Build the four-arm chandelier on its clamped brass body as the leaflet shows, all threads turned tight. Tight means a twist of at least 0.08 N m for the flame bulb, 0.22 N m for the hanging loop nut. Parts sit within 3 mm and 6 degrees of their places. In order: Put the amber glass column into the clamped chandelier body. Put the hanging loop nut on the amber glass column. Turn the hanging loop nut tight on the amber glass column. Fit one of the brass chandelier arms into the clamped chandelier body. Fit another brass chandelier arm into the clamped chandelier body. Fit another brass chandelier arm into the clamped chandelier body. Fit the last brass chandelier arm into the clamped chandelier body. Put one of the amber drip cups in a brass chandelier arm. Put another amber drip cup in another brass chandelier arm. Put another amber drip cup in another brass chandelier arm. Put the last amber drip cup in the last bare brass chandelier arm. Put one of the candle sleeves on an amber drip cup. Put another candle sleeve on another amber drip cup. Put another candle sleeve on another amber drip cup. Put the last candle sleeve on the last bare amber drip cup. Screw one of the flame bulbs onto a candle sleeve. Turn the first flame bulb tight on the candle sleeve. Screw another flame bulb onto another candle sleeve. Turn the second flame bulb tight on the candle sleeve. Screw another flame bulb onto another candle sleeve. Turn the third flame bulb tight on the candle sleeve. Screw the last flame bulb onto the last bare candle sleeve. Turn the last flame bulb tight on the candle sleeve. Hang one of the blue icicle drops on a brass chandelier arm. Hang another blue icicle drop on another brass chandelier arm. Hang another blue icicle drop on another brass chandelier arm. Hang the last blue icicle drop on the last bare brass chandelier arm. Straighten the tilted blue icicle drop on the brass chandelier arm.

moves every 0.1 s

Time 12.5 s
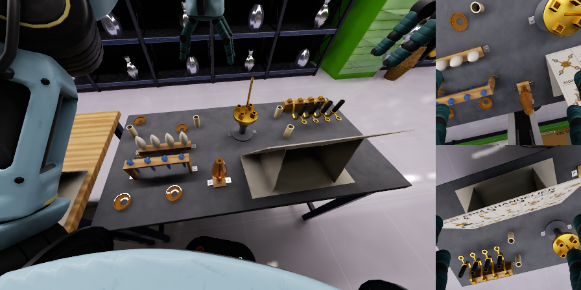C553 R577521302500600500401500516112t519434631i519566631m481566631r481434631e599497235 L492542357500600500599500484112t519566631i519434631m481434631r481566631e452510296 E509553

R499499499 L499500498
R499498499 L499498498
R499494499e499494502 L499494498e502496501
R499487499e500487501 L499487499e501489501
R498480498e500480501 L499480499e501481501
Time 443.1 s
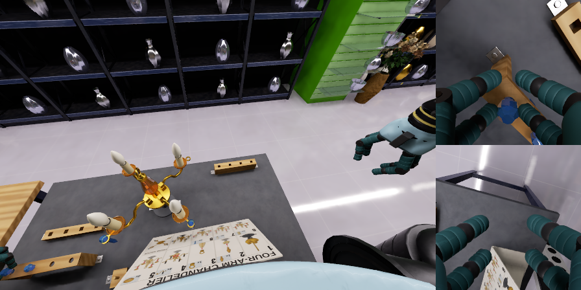C550 R605583302500600500543500410033t518475631i519524631m481524631r481476631e624543229 L324653247500600500551500586012t518514631i519486631m481483632r481517632e373552208 E490550

L501462499m500506499r500494498
L501460499m500507498
L501460500500500499500r500493498e505493482
L505458507m500507498r500493498
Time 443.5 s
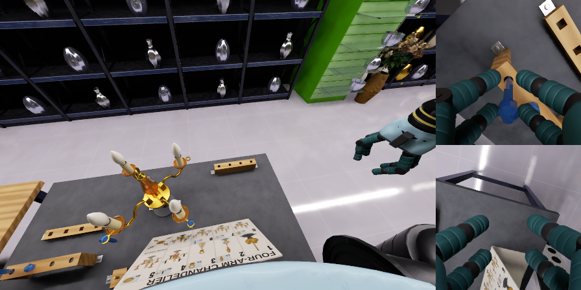C550 R605584302500600500543500410033t518475631i519524631m481524631r481476631e623543229 L324639247499600500551500586012t518514631i519486631m481483632r481517632e374548201 E490550

L511458516m500508498r500492498
L520462529m500508497r500492497
L528467540500501499500m500509497r500491497
L532473548
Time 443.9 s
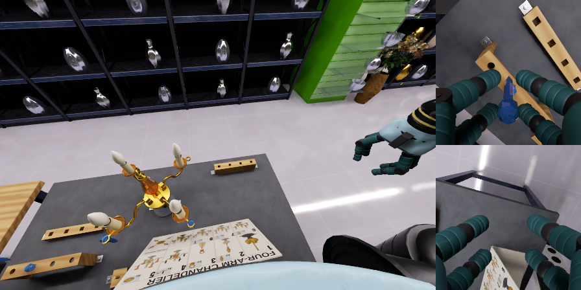C550 R605584302500600500543500410033t518475631i519524631m481524631r481476631e623543229 L330626256500600500551500586012t518514631i519486631m481483632r481517632e375547199 E490550

L534477552500502499500m500510497r500490497
L534481553m500510496r500490496
L534484553500502499500
L534486553m500511496r500489496
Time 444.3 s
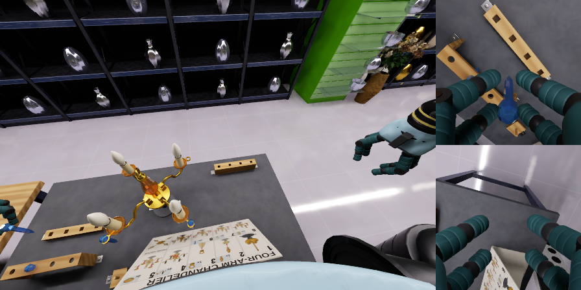C550 R605584302500600500543500410033t518475631i519524631m481524631r481476631e623543229 L342618274500600500553500585012t518514631i519486631m481484632r481516632e373549206 E490550

L534487553500502499500
L534489554m500512496r500488496
L535490554500502499500
L536491553m500512495r500488495
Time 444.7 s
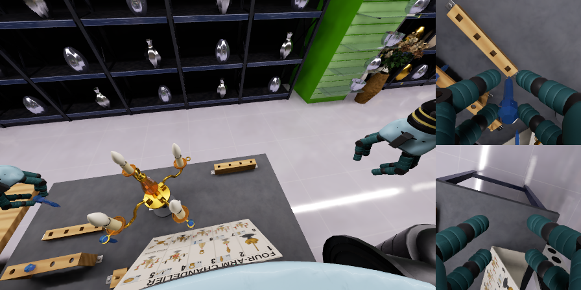C550 R605584302500600500543500410033t518475631i519524631m481524631r481476631e623543229 L354614294501600499554500584012t518514631i519486631m481484632r481516632e371553220 E490550

L536491553500502500500m500513495r500487495
L536493552
L537494552501502500500e509504549
L539495551m500514495r500486495e513503549
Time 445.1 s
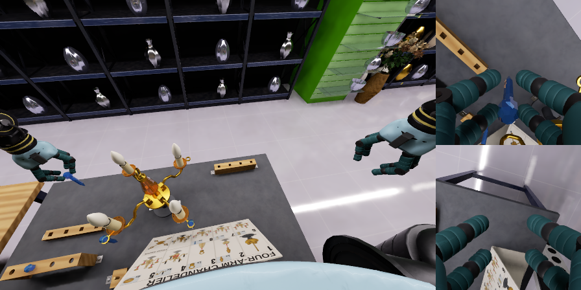C550 R605584302500600500543500410033t518475631i519524631m481524631r481476631e623543229 L367612313502600498556500583012t518514631i519486631m481484632r481516632e373556237 E490550

L540495550501502500500
L543497546m500515494r500485494
L543499542500501500500
L539500532
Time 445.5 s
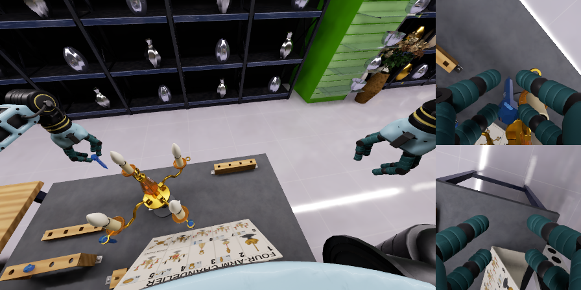C550 R605584301500600500543500410033t518475631i519524631m481524631r481476631e623543228 L382610330502600498557500582012t518514631i519486631m481484632r481516632e380557254 E490550

L532501522501501500500r500484494
L520500510m500516494
L509500503m500516493
Lr500483493
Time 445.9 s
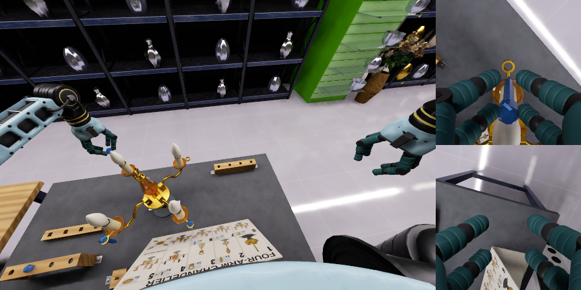C550 R605584301500600500543500410033t518475631i519524631m481524631r481476631e623543228 L391611336502600499558500581012t518514631i519486631m481484632r481516632e383558260 E490550

Lm500517493
hold
Lm500517493r500482493
hold
L499499498m500518493
Lr500481492
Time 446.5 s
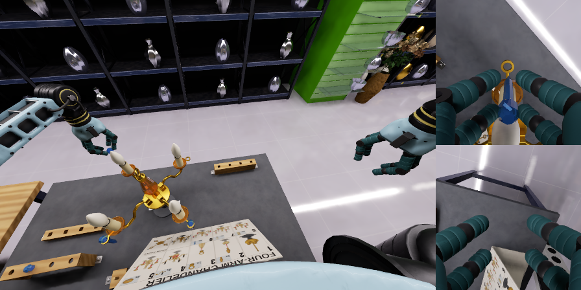C550 R605584301500600500543500410033t518475631i519524631m481524631r481476631e623543228 L391611336502600499558500581012t518514631i519486631m481484631r481516632e383558260 E490550

Lm500518492
Lm500519492r500480492
hold
hold
L498508499m500520492r500480491
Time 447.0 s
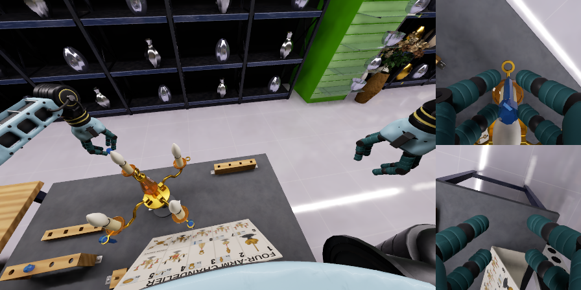C550 R605584301500600500543500410033t518475631i519524631m481524631r481476631e623543228 L391611336502600499558500581012t518514631i519486631m481484631r481516632e383558260 E490550

L497516500501500499500r500479491
L497520500
L499519499m500521491
L500516499501500500500
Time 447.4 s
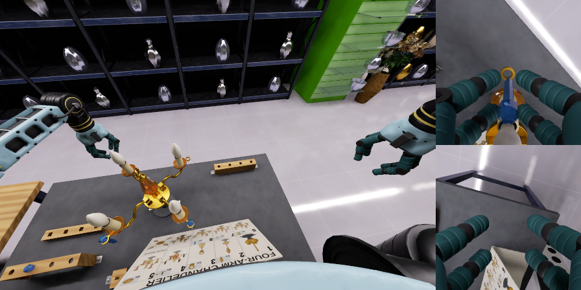C550 R605584301500600500543500410033t518475631i519524631m481524631r481476631e623543228 L390618336503600499558499581012t518514631i519486631m481484632r481516632e384560260 E490550

L500515498r500478491
L500520498r500478490
L500526498m500522490
L501531499r500478490
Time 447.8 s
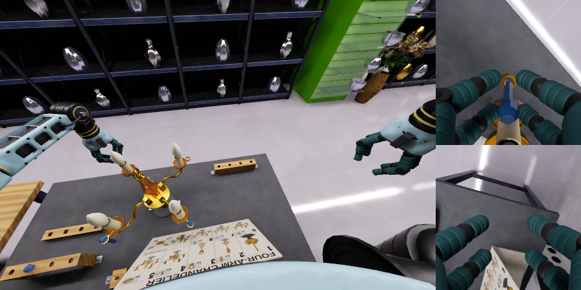C550 R605584301500600500543500410033t518475631i519524631m481524631r481476631e623543228 L390626336503600500558499582012t518514631i519486631m481484632r481515632e384563260 E490550

L501532499
L501529498m500523490r500477490
L500525498
L500518498m500523489r500477489
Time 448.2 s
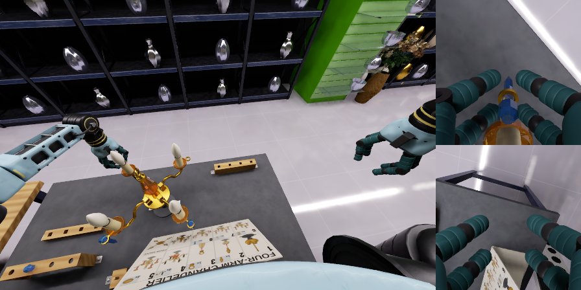C550 R605584301500600500543500410033t518475631i519524631m481524631r481476631e623543228 L390636336503600500558499581012t518514631i519486631m481484632r481515632e386566261 E490550

L500512499m500524489
L500506499r500476489
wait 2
Lm500525488
Lr500476488
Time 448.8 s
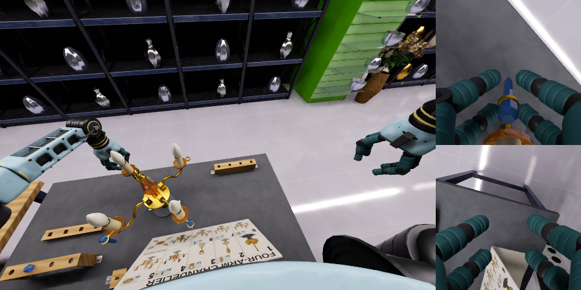C550 R605584301500600500543500410033t518475631i519524631m481524631r481476631e623543228 L390639336503600500558498581012t518514631i519486631m481484632r481515632e386568261 E490550

Lt500506500i500494500m500519490r500482490
Lt500511500i500489500m500513491r500488491
Lm500511492r500489492
Lm500510493r500490493
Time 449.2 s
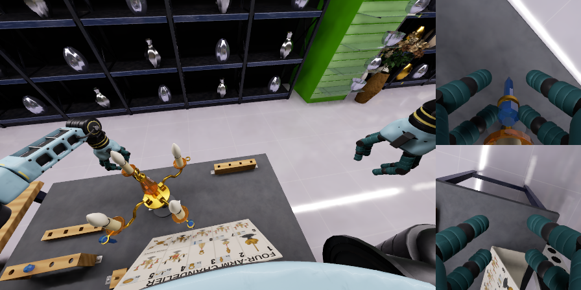C550 R605584301500600500543500410033t518475631i519524631m481524631r481476631e623543228 L390639336503600500558498582031t518524631i519476631m481484629r481516629e386568261 E490550

Lm500508495r500492495
Lm500507496r500493496
L500497499m500505498r500495498
L499487499m500504499r500496499
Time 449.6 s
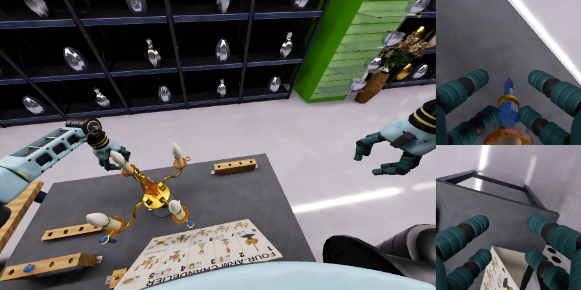C550 R605584301500600500543500410033t518475631i519524631m481524631r481476631e623543228 L390638336503600500558498581034t518525631i519475631m481484628r481517628e386568261 E490550

L498475499m500502500r500498500
L493464497m500501500r500499500
L486460492m500499501r500500501
L473464480m500498501r500502501
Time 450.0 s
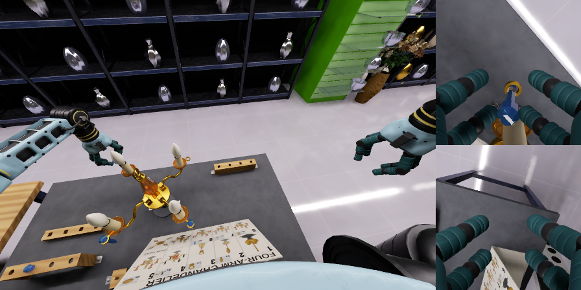C550 R605584301500600500543500410033t518475631i519524631m481524631r481476631e623543228 L387626335502600501558498581034t518525631i519475631m481482629r481518629e383564259 E490550

L464473466500501500500m500497501r500503502
L460486453500502500500m500496502r500504502
L461497445m500494502r500505502
L465506441499502500500r500505501
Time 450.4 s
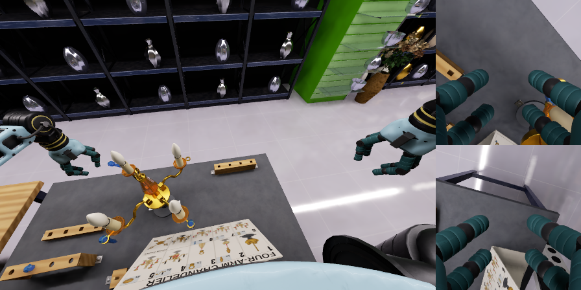C550 R605584301500600500543500410033t518475631i519524631m481524631r481476631e623543228 L375621321502600501559498581034t518525631i519475631m481479631r481521631e376560244 E490550

L468511441499502500500
L471515440499502500500m500498500
L472517439499502500500
L474518439499502500500
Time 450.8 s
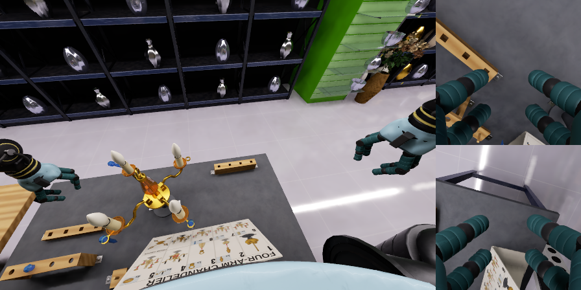C550 R605584302500600500543500410033t518475631i519524631m481524631r481476631e623543229 L363627298501600501561499579034t518525631i519475631m481475631r481525631e371556225 E490550

L474519439499502501500
L475519440
L474519440499502500500
L474518440
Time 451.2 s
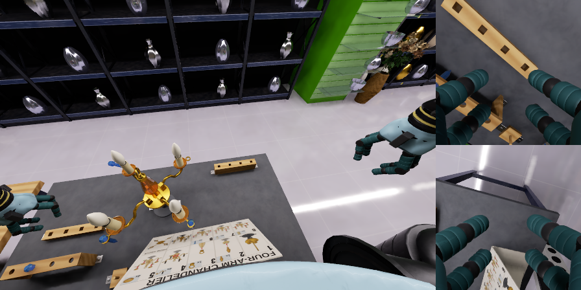C550 R605584302500600500543500410033t518475631i519524631m481524631r481476631e623543229 L353634277501600500563499577034t518525631i519475631m481475631r481525631e372550210 E490550

L474518440500502500500e508486467
L473517441500501501500
L474515444500501501500
L477511453
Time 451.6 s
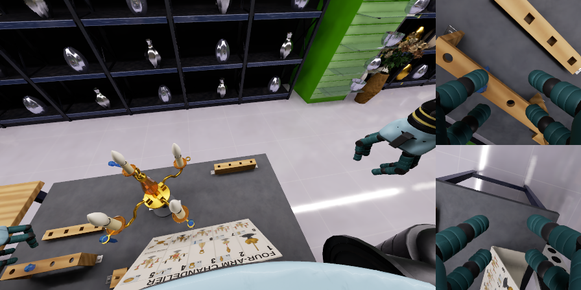C550 R605584302500600500543500410033t518475631i519524631m481524631r481476631e623543229 L344640256500600500564500576034t518525631i519475631m481475631r481525631e375546200 E490550

L482507464
L489504479
hold
L499500498
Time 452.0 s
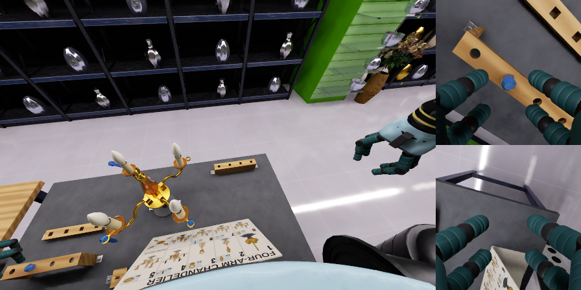C550 R605584302500600500543500410033t518475631i519524631m481524631r481476631e623543229 L340642249500600500565500576034t518525631i519475631m481475631r481525631e376544197 E490550

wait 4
L501500500
hold
hold
hold
L500511500500501500500t500499500i500503499m500503499r500497499
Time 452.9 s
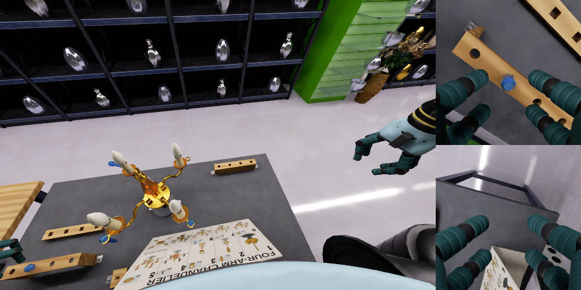C550 R605584302500600500543500410033t518475631i519524631m481524631r481476631e623543229 L340642250500600500565500576034t518525631i519475631m481475631r481525631e376544197 E490550

L500523501t500495499i500509498m500508498r500492498
L500532501t500499500i500503500m500502500r500498500
L500532501t500496499i500506499m500506499r500494499
L500527500t500500501i500498501m500498501r500502501
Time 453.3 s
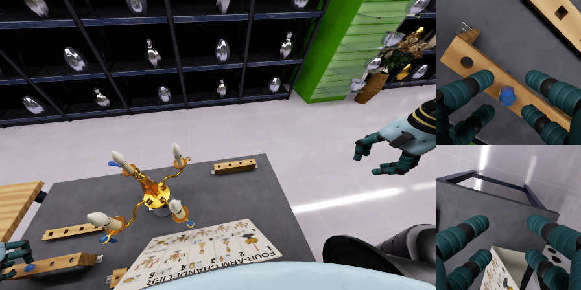C550 R605584302500600500543500410033t518475631i519524631m481524631r481476631e623543229 L340651250501600500565500576026t518522630i519480630m481479630r481520630e374548202 E490550

L501519499
L501510499i500497501
hold
L500501499
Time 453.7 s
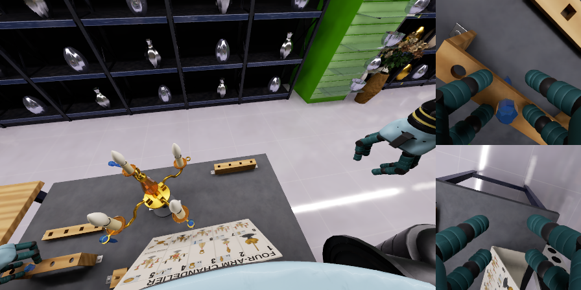C550 R605584302500600500543500410033t518475631i519524631m481524631r481476631e623543229 L340656250500600500565500576028t518522631i519478631m481478631r481522631e373549205 E490550

hold
hold
Lt500495500i500505500m500504500r500495500
hold
Lt500495500i500505500m500505500
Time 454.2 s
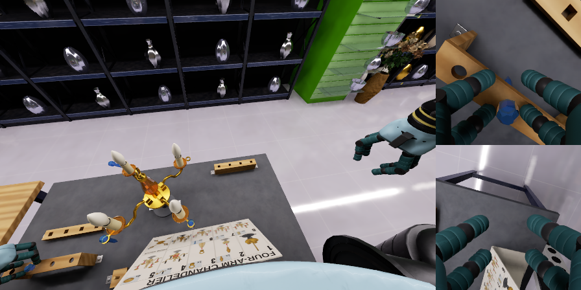C550 R605584302500600500543500410033t518475631i519524631m481524631r481476631e623543229 L340657250500600500565500576020t518518631i519482631m481481631r481518631e373550205 E490550

Lt500495500i500505500m500505500r500495500
hold
Lt500498499i500504499m500504499r500496499
L501498499t500496498i500507497m500509497r500491497
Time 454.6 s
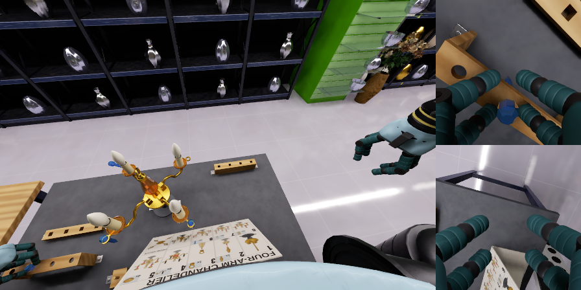C550 R605584302500600500543500410033t518475631i519524631m481524631r481476631e623543229 L340656250500600500565500576012t518514631i519486631m481482631r481517631e373550205 E490550

L501488499t500499500i500501500m500504500r500497500
L500476499t500501501i500499501m500505500r500496500
L501466500
L501461500m500506499r500495499e507489481
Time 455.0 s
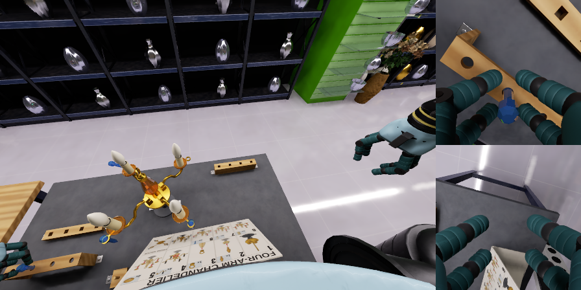C550 R605584302500600500543500410033t518475631i519524631m481524631r481476631e623543229 L340648250500600500565500576011t518514631i519487631m481483632r481517632e374547201 E490550

L501459500r500494498e508491480
L502459501m500507498
L512460507500502499500r500493498
L524461515500505499500m500508497r500493497
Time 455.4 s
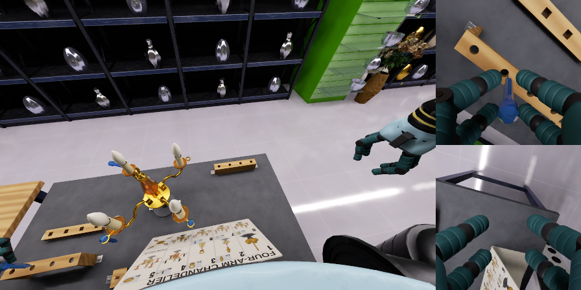C550 R605584302500600500543500410033t518475631i519524631m481524631r481476631e623543229 L342633251500600500566500575012t518514631i519486631m481483632r481517632e377543195 E490550

L536463524500509499500r500492497
L543465530499511500500m500508497
L547467534499512499500m500509497r500491497
L547469536500513499500
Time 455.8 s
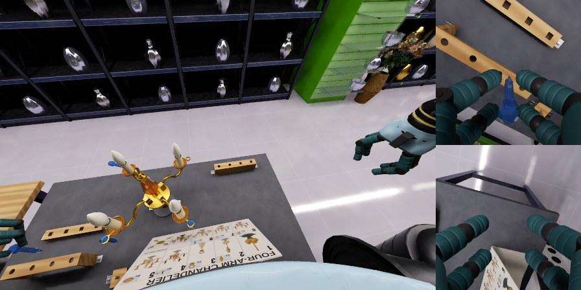C550 R605584302500600500543500410033t518475631i519524631m481524631r481476631e623543229 L357621262499600500576501566012t518514631i519486631m481484632r481517632e378540193 E490550

L547471538500514499500m500509496r500490497
L547473540500515499500m500510496
L547475541500516499500r500489496
L547476542500517499500m500511496
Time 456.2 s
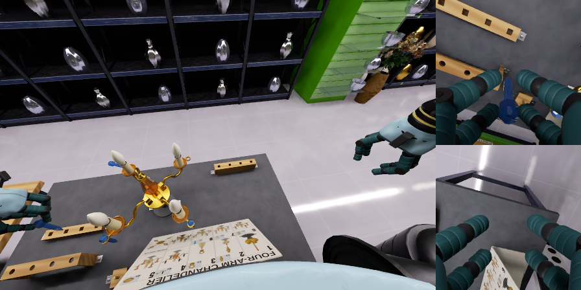C550 R605584302500600500543500410033t518475631i519524631m481524631r481476631e623543229 L374611276500600500587501550012t518514631i519486631m481484632r481517632e375543200 E490550

L546478542500518499500r500488496
L546479543500518499500
L546481543500519499500m500512496r500487496
L546482544500519499500r500487495
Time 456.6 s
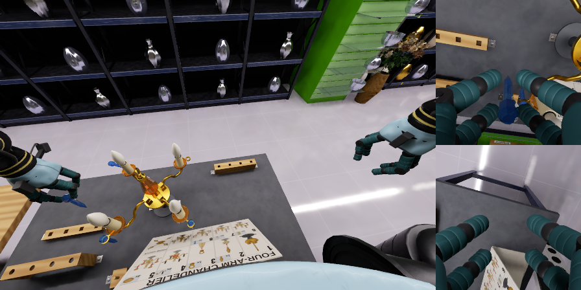C550 R605584302500600500543500410033t518475631i519524631m481524631r481476631e623543229 L390604292500600499596500529012t518514631i519486631m481484632r481516632e371550216 E490550

L545483545500519500500m500512495r500486495e502520563
L545484546500519500500m500513495e508516565
L545486546500519500500r500486495e514513565
L545488546500519500500e519508563
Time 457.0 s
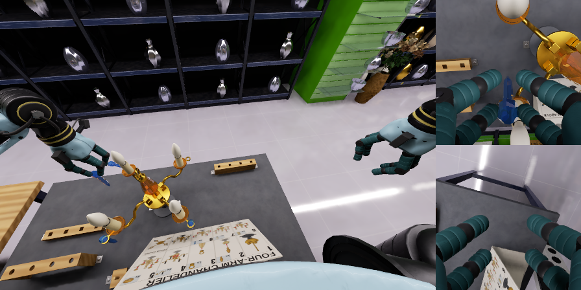C550 R605584302500600500543500410033t518475631i519524631m481524631r481476631e623543229 L406598309500600498600500505012t518514631i519486631m481484632r481516632e374557239 E490550

L545490546501519500500m500514495r500485494e524506560
L545491547501519500500
L545494547501519499500r500484494
L545496547501518500500m500515494e537491552
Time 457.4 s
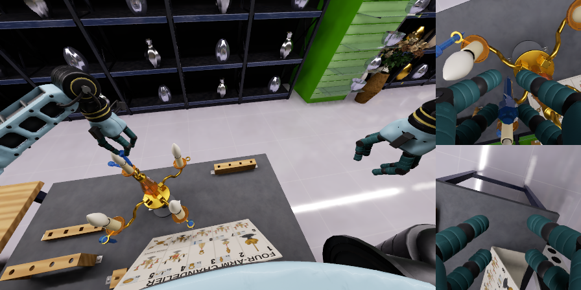C550 R605584301500600500543500410033t518475631i519524631m481524631r481476631e623543228 L423596326500600497598500482012t518514631i519486631m481484632r481516632e384559260 E490550

L545499546501517500500e540490547
L545500546501517500500m500516494r500483493e545491544
L547504544501516500500e551494542
L548508542501515500500
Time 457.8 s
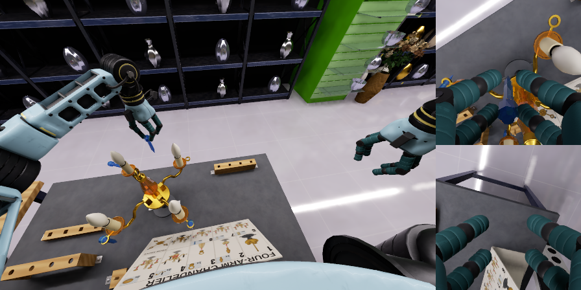C550 R605583301500600500543500410033t518475631i519524631m481524631r481476631e623543228 L440596342499600496592500462012t518514631i519486631m481484632r481516632e400555277 E490550

L549514538502514500500m500517494r500482493
L550520532502513500500m500517493
L550526518502512500500m500518493
L547530503502511499500r500482492
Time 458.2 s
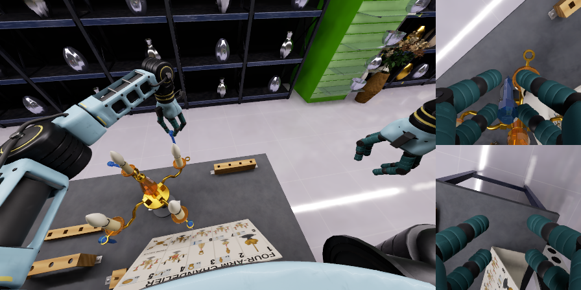C550 R605584301500600500543500410033t518475631i519524631m481524631r481476631e623543228 L458603352498600497585500447012t518514631i519486631m481484632r481516632e420555287 E490550

L536528491502508499500r500481492
L523523485501505499500m500519492
L510513487
L503506493m500520492
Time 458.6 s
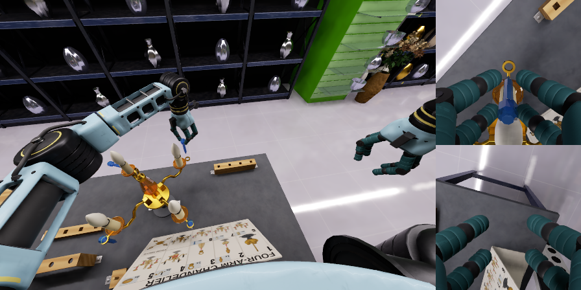C550 R604583301500600500543500410033t518475631i519524631m481524631r481476631e623543228 L466611349498600498582500442012t518514631i519486631m481484632r481516632e423559287 E490550

Lr500480492
hold
Lm500521491r500480491
hold
Lr500479491
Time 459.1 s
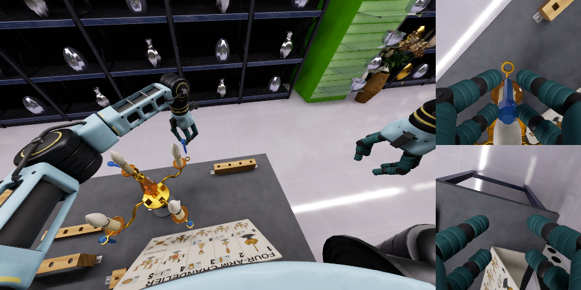C550 R604584301500600500543500410033t518475631i519524631m481524631r481476631e623543228 L467611349499600498582500442012t518514631i519486631m481484632r481516632e423560287 E490550

L498499498
L497499497m500522491
Lm500522490r500479490
Lr500478490
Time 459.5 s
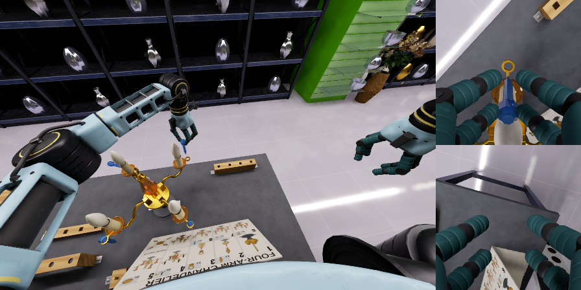C550 R605583301500600500543500410033t518475631i519524631m481524631r481476631e623543228 L466611348499600498582500442012t518514631i519486631m481484632r481516632e422560287 E490550

Lm500523490
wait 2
L500508500501501501500m500523489r500477489
L501516501m500524489
L501520501501500501500
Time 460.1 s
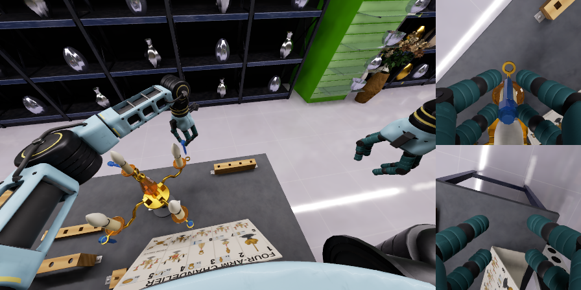C550 R605583301500600500543500410033t518475631i519524631m481524631r481476631e623543228 L466613349498600498581501442012t518514631i519486631m481484632r481516632e423561287 E490550

L500519500
L499516499501500500500m500524488
L499515499m500525488r500476489
L499520498r500476488
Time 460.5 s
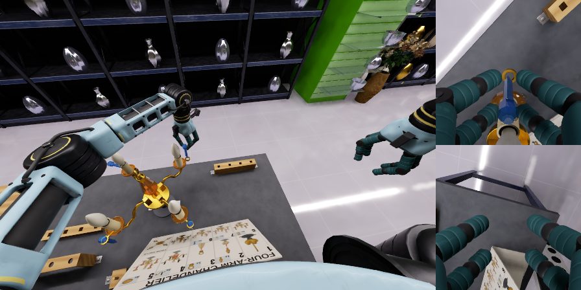C550 R604583301500600500543500410033t518475631i519524631m481524631r481476631e623543228 L466620349497600499581501442012t518514631i519486631m481484632r481516632e423563287 E490550

L499526498
L499530498
L499532498m500526488r500475488
L499529498m500526487
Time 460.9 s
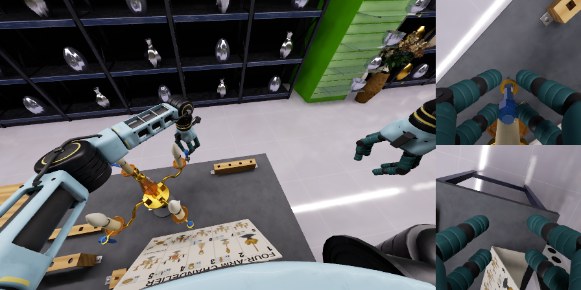C550 R605583301500600500543500410033t518475631i519524631m481524631r481476631e623543228 L466630349497600499581501442012t518514631i519486631m481484632r481515631e425568286 E490550

L499525498
L498518498r500475487
L499512498m500527487
Lr500474487
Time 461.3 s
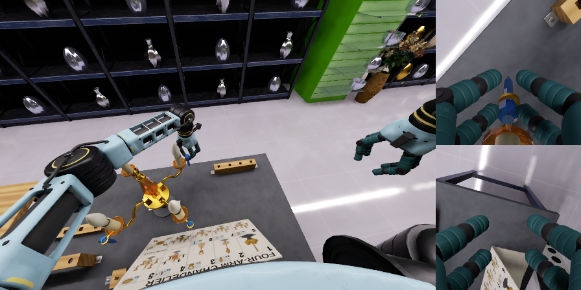C550 R604583301500600500543500410033t518475631i519524631m481524631r481476631e623543228 L466638349497600499581501442012t518514631i519486631m481484632r481515631e426571286 E490550

L499502499m500527486
hold
hold
Lm500528486r500473486
Lt500506500i500494500m500522488r500479488
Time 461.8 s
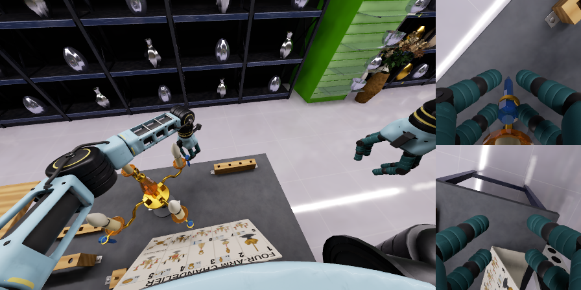C550 R604583301500600500543500410033t518475631i519524631m481524631r481476631e623543228 L466638349498600499581501442012t518514631i519486631m481484631r481515631e426571286 E490550

Lt500514500i500486500m500513491r500488491
Lm500511491r500490492
Lm500509492r500492493
Lm500507495r500494495
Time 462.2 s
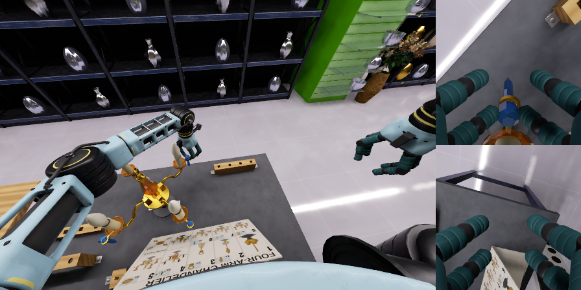C550 R604583301500600500543500410033t518475631i519524631m481524631r481476631e623543228 L466639349498600499581501442037t518527631i519474631m481484628r481517628e426571285 E490550

Li500498500m500504497r500495497
Lm500502498r500497498
Lm500500499r500499500
Lm500498501r500501501
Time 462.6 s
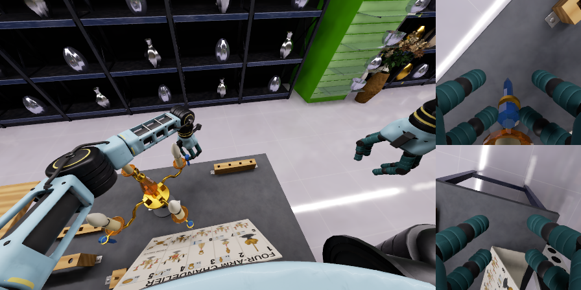C550 R604583301500600500543500410033t518475631i519524631m481524631r481476631e623543228 L466639349498600499581502442040t518528631i519472631m481483627r481517627e426571285 E490550

Lm500496502r500503502
Lm500495503r500504502
Lm500492503r500507502
Lm500492503r500508502
